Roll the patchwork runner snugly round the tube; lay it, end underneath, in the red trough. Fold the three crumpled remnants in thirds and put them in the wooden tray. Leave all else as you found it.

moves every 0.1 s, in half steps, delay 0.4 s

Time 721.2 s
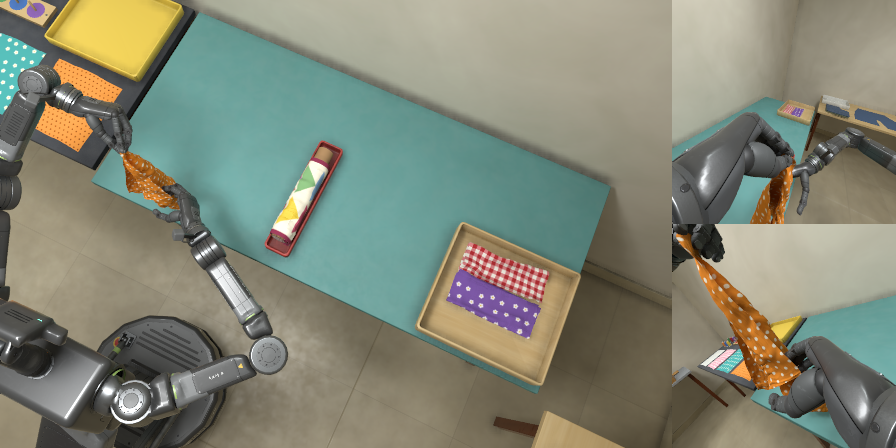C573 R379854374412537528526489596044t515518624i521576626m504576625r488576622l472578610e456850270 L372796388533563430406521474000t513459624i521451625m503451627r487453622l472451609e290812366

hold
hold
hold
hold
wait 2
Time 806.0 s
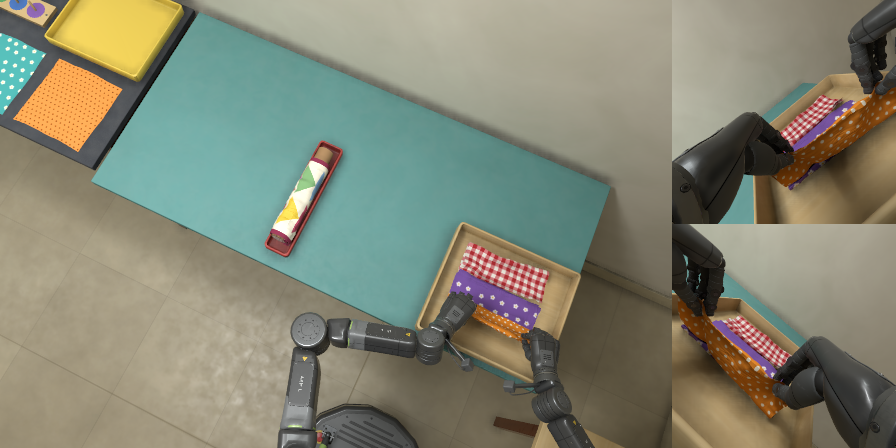C573 R631881284500592538518462591000t516533624i522547625m504547626r487547622l472549609e656836170 L590881304529592525442538428000t515459625i522446627m504449626r488453622l472451610e482857284

R492510485488500505500 L490512485486500506500
R491510486488500505500 L491512486486500506500
R491512486486498506500 L493512487487500507500
R492512489486498506500 L493512487487502507500
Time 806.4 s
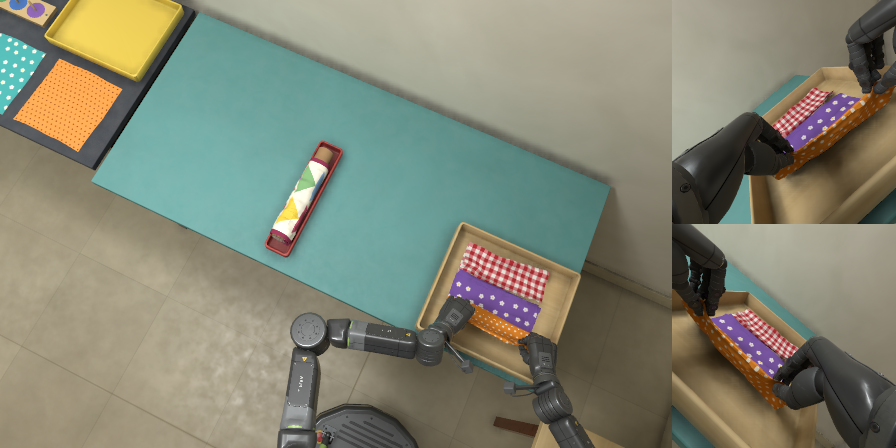C573 R629883280496595530518471594000t516533624i522547625m504547626r487547622l472549609e656833170 L588883300525595517439529426000t515459625i522446627m504449626r488453622l472451610e482857284

R494512490486500504500 L494512490487502507500
R494512490488500505500 L493512492488500505500
R493510492488500505500 L495510493491500504500
R495508493 L495508493494500503500
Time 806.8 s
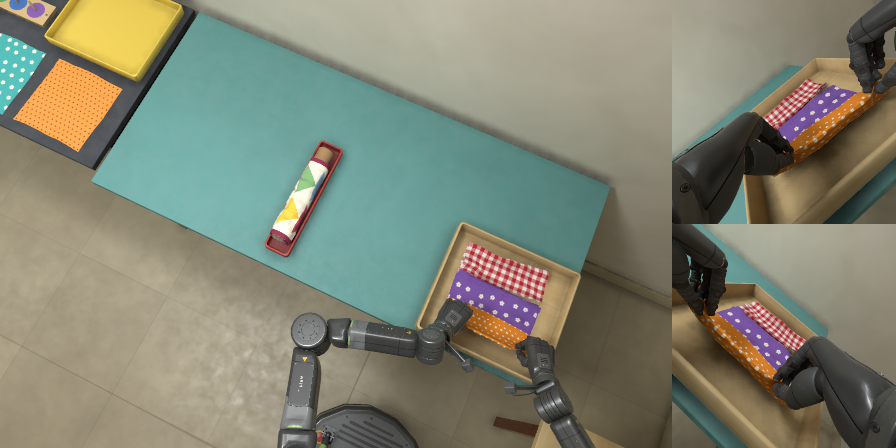C573 R627886277492597521518481596000t516533624i522547625m504547626r487547622l472549609e656832170 L587886297521598508438519424000t515459625i522446627m504449626r488453622l472451610e483857284

R496504495495500502500 L497504494494500503500
hold
L496498498
hold
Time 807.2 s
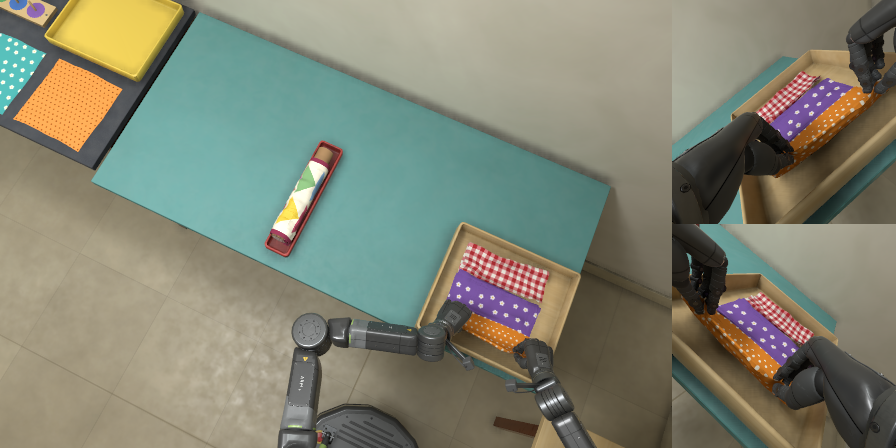C573 R627889275489599513519490598000t516533624i522547625m504547626r487547622l472549609e656832172 L586889296517598500437511423000t515459625i522446627m504449626r488453622l472451610e483857283

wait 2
R496498498498500499500 L498500499
R496500498496500500500 L498502499496500503500
R496504498492500502500 L497504496494500503500
R497506496491500504500 L496504495491500504500
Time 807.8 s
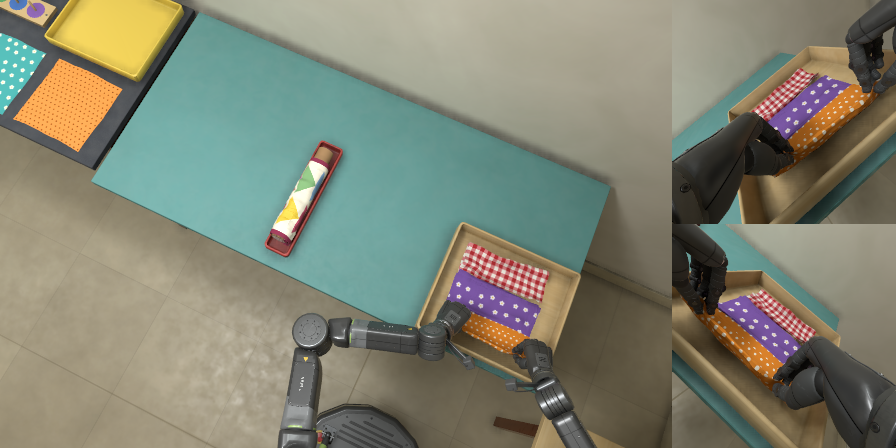C573 R626889275488599511519491598000t516533624i522547625m504547626r487547622l472549609e656832172 L585889295516599498437509422000t515458625i522446627m504449626r488453622l472451610e484857283

R496508495488500505500 L496506495490500506500
R496508495486500504500 L496508495489500508500
R496508495486500504500 L496508495489500508500
R496508495487500502500 L496508495489500508500e508494502
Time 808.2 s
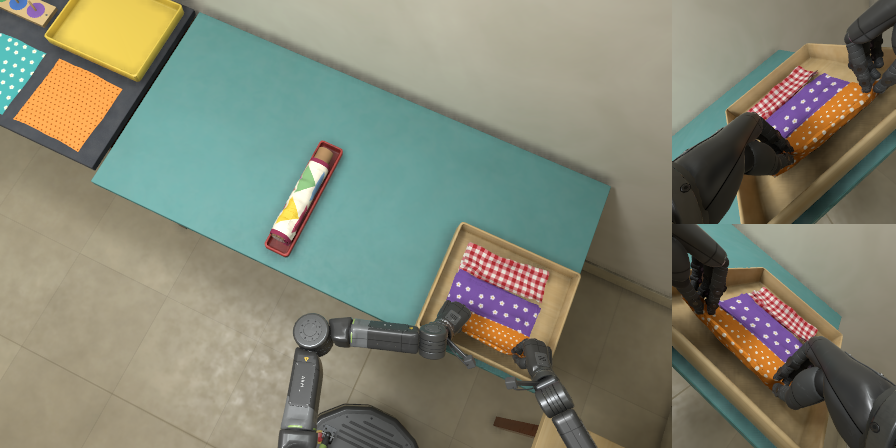C573 R626890274487599508519495598000t516533624i522547625m504547626r487547622l472549609e655831173 L585890295515599495437506422000t515458625i522446627m504449626r488453622l472451610e484857283

R496508495489500503500e496494516 L496508495490500506500e508494502
R496508495487500502500 L496510495490500506500
R497506496486500504500 L497508496489500508500
R497508496486500504500 L497510496489500508500
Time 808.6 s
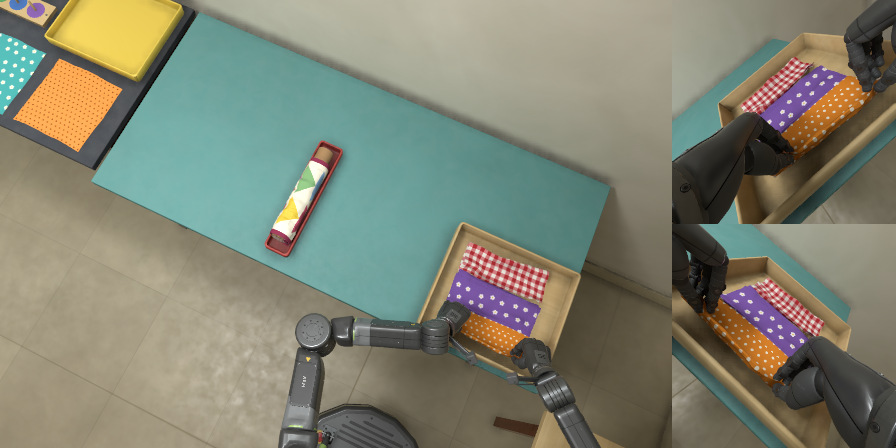C573 R626892273484599499519504598000t516533624i522547625m504547626r487547622l472549609e655831176 L585892294510599488437496422000t515458625i522446627m504449626r488453622l472451610e486857283

R496510498488500505500 L496508498489500508500
R495510497489500503500 L496508498490500506500
R496506498490500502500 L496506498491500504500
R496504498493500501500 L496506498494500503500
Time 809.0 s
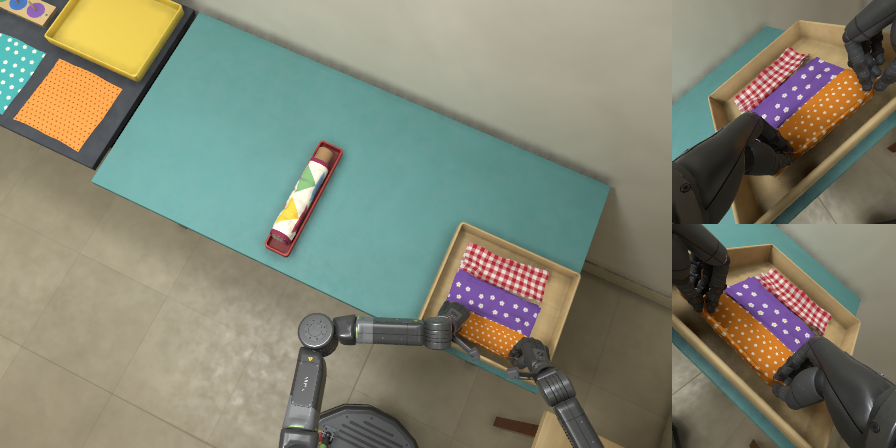C573 R625894272482598490519513597000t516533624i522547625m504547626r487547622l472549609e654830179 L584895293505598480438487423000t515458625i522446627m504449626r488453622l472451610e487857283

R496502498495500502500 L496504498495500504500
hold
hold
hold
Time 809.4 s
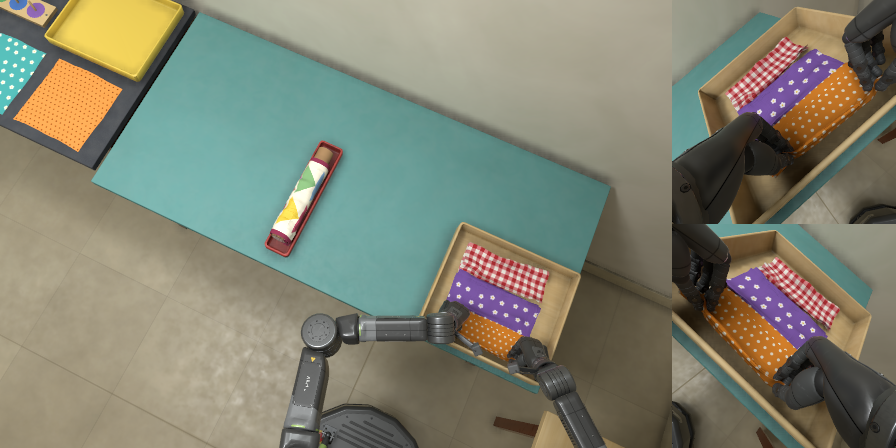C573 R625896272479596483518521596000t516533624i522547625m504547626r487547622l472549609e653831181 L584896292501596474438480424000t515458625i522446627m504449626r488453622l472451610e489857283

Rt501514496i498493497m500497498r500501500l500501500 L498498499498500499500t501484495i499511496r500499500l500499500
R497496496498502499500t500510498i499500499m500502499r500505500l500504500 L500498500t500492497i499506497m500501498r500495500l500496500
R497496496497502501500t500504500i500510502m500509500r500508500l500508500 L501498503497500501500t500500499i499500499m500497499r500492500l500493500
R498494499t500501500i500512501m500511500r500512501l500508500 L501496503t499507499i499496499m500493499r500492499l500489500
R499494502497500501500i500508499m500509499r500508500 L502494501497500501500t500505500i500500499m500497500r500495500l500495500
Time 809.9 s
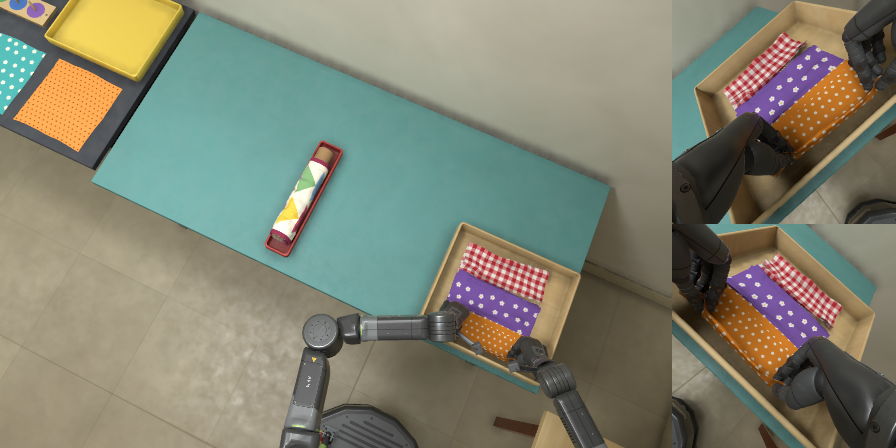C573 R625897272479596481518523596000t516533624i522547625m504547626r487547622l472549609e653831182 L584897292499596472439478424000t515458625i522446627m504449626r488453622l472451610e490857283

R499494502t499496500i500505499m500506500r500506499l500507500 L502494501497500501500t500509499i500495499m500494500r500492500l500493500
R498492504498500499500i500503500m500504500r500503499l500506500 L500492500t500504500i500497500m500497500r500495500l500496500
R498490504498500499500t500496500i500503500m500503500r500504500l500506500 L499490502t500505500i500494500m500495500r500494500l500494500
R498486504t500497500i500503500m500503500r500504500l500504500 L500488500t500503500m500496500
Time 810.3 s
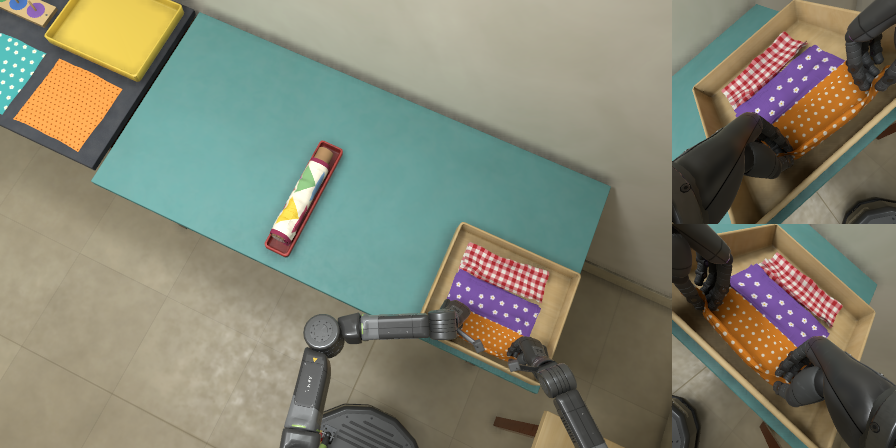C573 R625897271478596480519524595006t515536624i521558626m504557625r487557622l472557609e653831183 L584897293499596471439476425002t515461624i521444626m504444625r488445621l472442610e491857283

R498486504 L499488502t500503500i500497500r500497500l500497500
R499484502503500499500 L498486499503500499500
R497484501t500498500i500501500m500501500l500501500 L498484499t500502500i500498500m500498500r500498500l500498500
R498484499503500499500l500501500 L497484501m500499500
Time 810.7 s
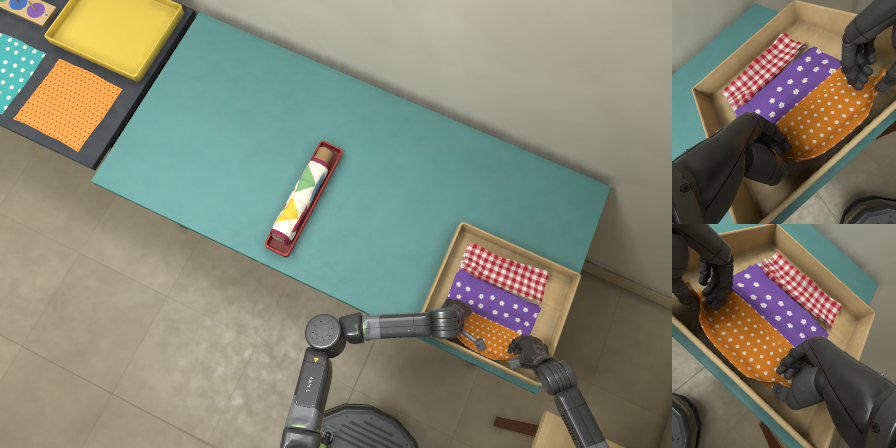C573 R625895272478595479519525595015t515532624i521562625m504562625r487562622l472564609e652830184 L585896293498595470439475425014t515468624i521439625m504439625r488438621l472436610e492856282

R497486501 L499484502501500498500i500499500
R499486502503500499500t500499500i500501500m500501500r500501500l500501500 L499486502t500501500i500499500m500499500r500499500l500499500
R499486502l500501500 L499486502501500498500
R497484501503500499500 L497486501503500499500
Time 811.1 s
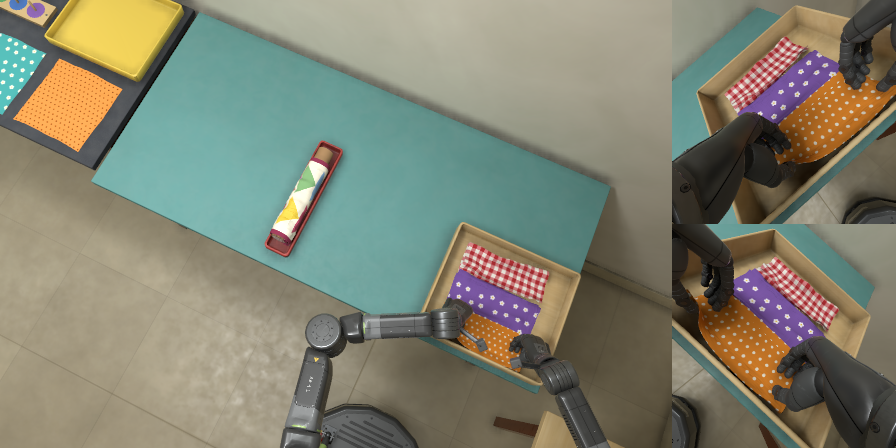C573 R625893273478596480519524595019t515530624i521564625m504564625r487565621l472566609e652829184 L585893293499596471439476425019t515470624i521436625m504436625r488435621l472433610e492855283

R497484501t500498500i500501500m500501500r500502500l500502500 L498486499504500497500t500502500i500499500m500499500r500499500l500499500
R497484501503500499500 L498484499m500499500
R499486502i500501500m500501500l500501500 L499484502t500501500
R499486502503500499500 L499486502501500498500
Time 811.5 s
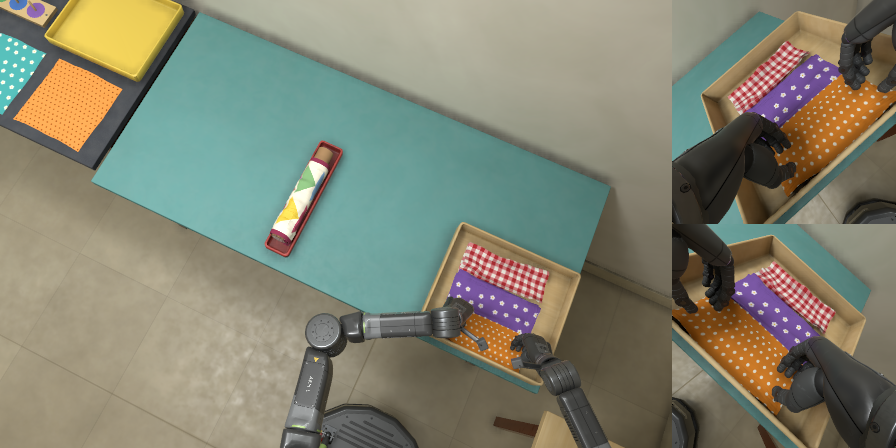C573 R625891273479596481519523596021t515529624i521565625m504565625r487565621l472567609e652829183 L585891294499596471439477424021t515471624i521435625m504435625r488434621l472432610e492854283

L498490499
R498492499
hold
hold
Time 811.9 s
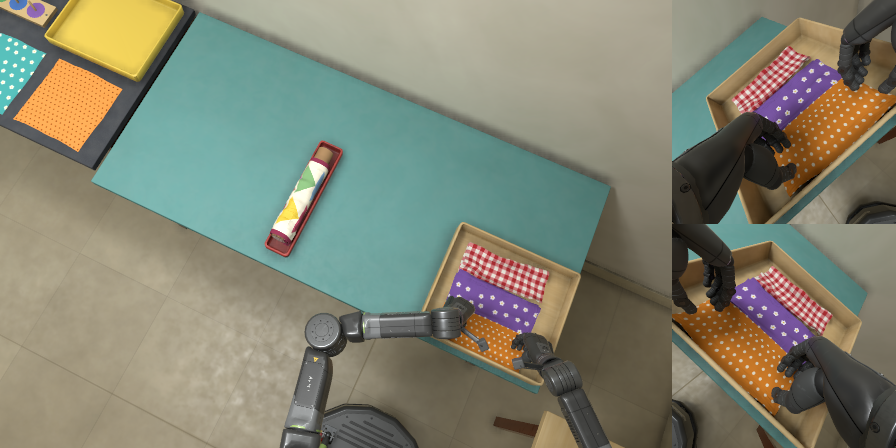C573 R625888274479596482519522596024t515527624i521566625m504566625r487567621l472569609e652828183 L586888294500596473439479424024t515473624i521434625m504434625r488433621l472432610e492853283

hold
R498490499503502499500t500499500i500502500m500502500r500501500l500502500 L497488501503500499500t500502500i500498500m500498500r500498500l500498500
R498478499504502497500t500497500i500503500m500503500r500503500l500503500e498488499 L495478502505498498500t500503500i500497500m500497500r500497500l500497500
R498464499506502497500t500495500i500505500m500505500r500505500l500505500e499482493 L492462502508498498500t500505500i500495500m500495500r500495500l500495500
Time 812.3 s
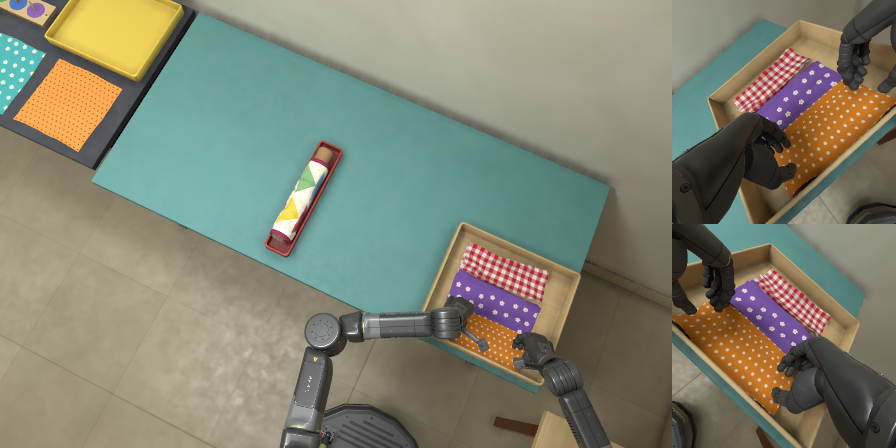C573 R626887274479596483519521596024t515527624i521566625m504566625r487567621l472569609e653828183 L586888294501596473438479424024t515473624i521434625m504434625r488433621l472432610e492853283

R498454499507502495500t501497500i500503500m500503500r500503500l500502500e499478488 L490454502509498496500t500502500i500497500m500498500r500498500l500497500
R498452499510502494500t501494500i500506500m500506500r500505500l500505500 L490450502509498496500t500506500i500494500m500494500r500494500l501494500
R497448501510502494500t500497500i500503500m500503500r500502500l500503500 L490448502511496497500t501502500i500498500m500498500r500498500l501498500e494468503
R498450499510502494500t500493500i500507500m500507500r500507500l500507500 L490448502511496497500t501507500i500493500m500493500r500493500l500493499
R499450497508504493500t500498500i500502500m500502500r500503500l500503500 L486450501511496497500t500502500i500498500m500498500r500498500l500498499
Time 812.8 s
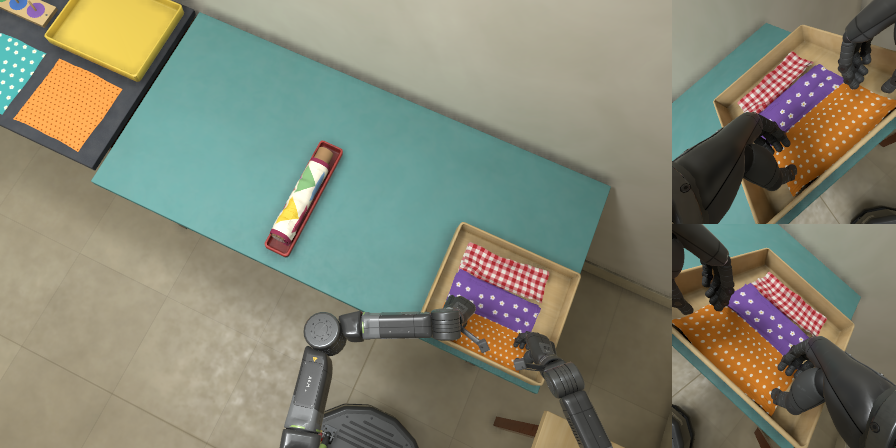C573 R626884274480597486520518596030t514524624i521569625m504569625r487570621l472572609e652826181 L585884294502597476439482423030t515476624i521431625m504431625r488430621l472428610e491851283

R498452495508504493500t500493500i500506500m500506500r500507500l500507500 L484452500510496498500t500507500i500493500m500493500r500493500l500493500
R497450494510504494500t500498500i500502500m500502500r501502500l500502500 L482450499511496497500t500502500i500499500m500498500r500498500l500498500
R497450494510504494500t500493500i500507500m500507500r501507500l501505500 L481450497511496497500t500507500i500494500m500494500r500494500l501496500
R498450492509504491500t500498500i500502500m500502500r500502500l500501500 L480450496513496498500t500502500i500498500m500499500r500498500l500499500
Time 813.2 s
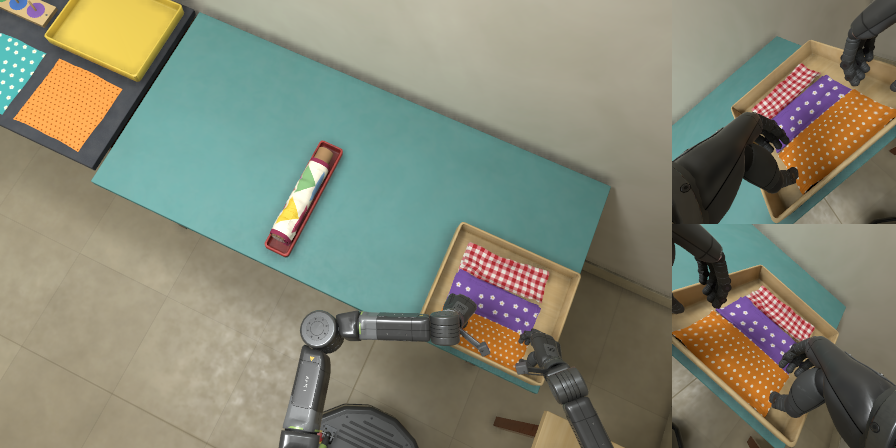C573 R626874274484598493522511597041t515519624i521575625m504575625r487575621l472577609e653822179 L584874295505598483440489421039t515480624i521426625m504426625r487425622l473423609e490845284

R498452492509504491500t500493500i500506500m500506500r500506500l500506500 L480450499513496498500t500507500i500493500m500494500r500493500l500493500
R498452492508504493500t500498500i500502500m500502500r500501500l500502500 L480452499511496497500t500502500i500498500m500498500r500498500l500498500
R498456492508504493500t500493500i500507500m500506500r500506500l500506499 L483456498510496498500t500507500i500494500m500493500r500494500l501497500
R497460494507504495500t500498500i500502500m501502500r500502500l500501499e497482489 L483462498508498498500t500502500i500498500m500498500r500499500l500499500
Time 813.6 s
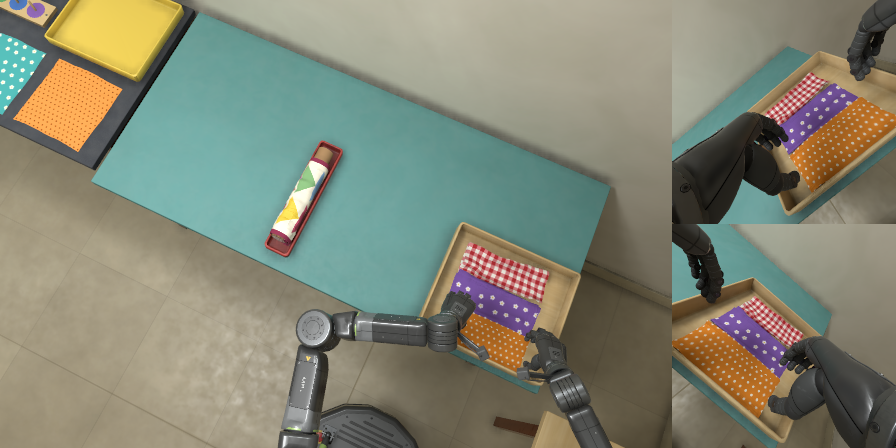C573 R626865274488599499525504597052t515514624i521580625m504580625r488581622l472583610e653820176 L581865295507599490442496418050t515486624i521421626m504420625r487420622l473418609e488841285

R496470495506502497500t500493500i500506500m501506500r500507500l499507498 L488470498507498499500t500507500i500493500m500493500r500494500l500494498
R497478496504502497500t500493500i500507500m500507500r500507500l500507497 L489478499505498498500t500508500i500493500m500492500r500492500l499493497
R496486498l500507497 L494488499l500494498
R498492499501500498500l500505498 Lm500497500l500498500
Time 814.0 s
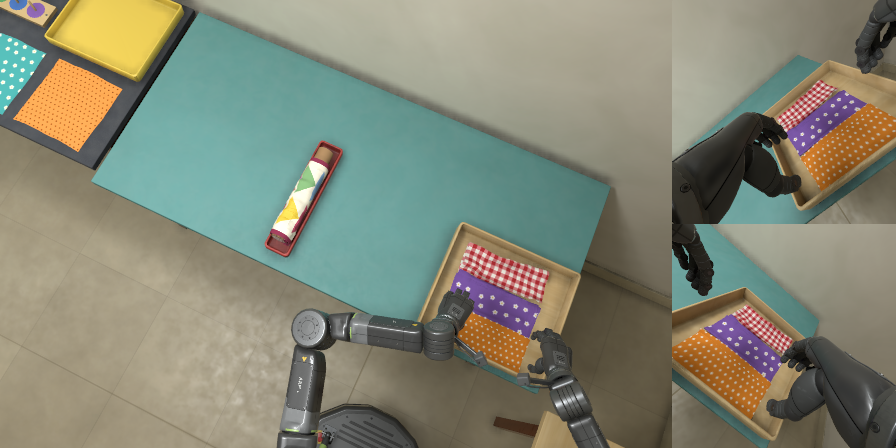C573 R626856272493600506528497596063t515508624i521586625m503586625r488586622l473586610e653817173 L578856296509600498445504417061t515491624i521415626m504415625r487414622l473413609e486836285

hold
Ll500499500
hold
hold
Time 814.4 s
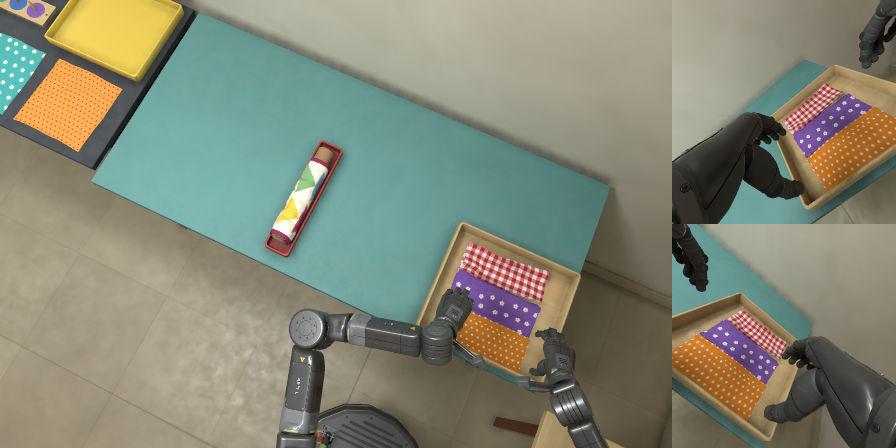C573 R627852272495599509529493595078t515500624i522594625m504593625r488594622l473592608e652815172 L576852295510599502446507416078t515500624i521407626m504406625r487406622l472405607e485834285

hold
hold
hold
hold
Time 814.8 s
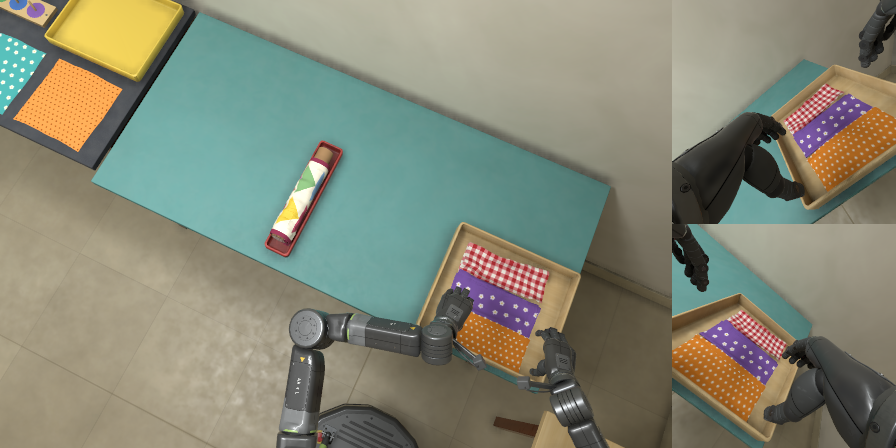C573 R627852272495599509529493595080t515499624i522594625m504594625r488594622l473595607e652815172 L576852296510600502446507416080t515501624i521406626m504406625r487405622l472405607e485834285

hold
hold
hold
hold
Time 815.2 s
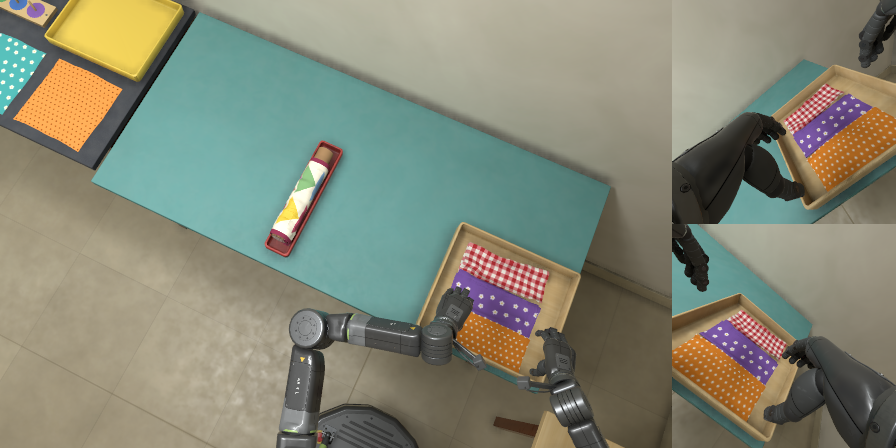C573 R627852272495599509529493595080t515499624i522594625m504594625r488594622l473595607e652815172 L576852296510600502446507416080t515501624i521406626m504406625r487405622l472404607e485834285

hold
hold
hold
hold
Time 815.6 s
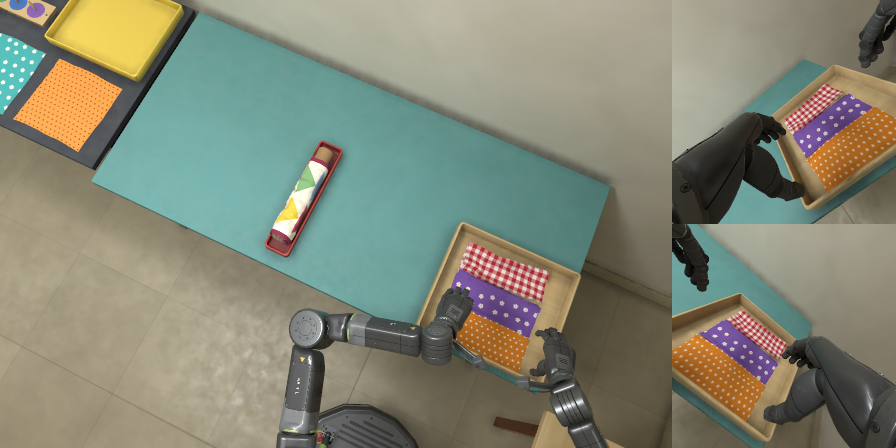C573 R627852272495600509529493595080t515499624i522594625m504594625r488594622l473595607e652815172 L576852296510600502446507416080t515501624i521406626m504406625r487405622l472404607e485834285

done
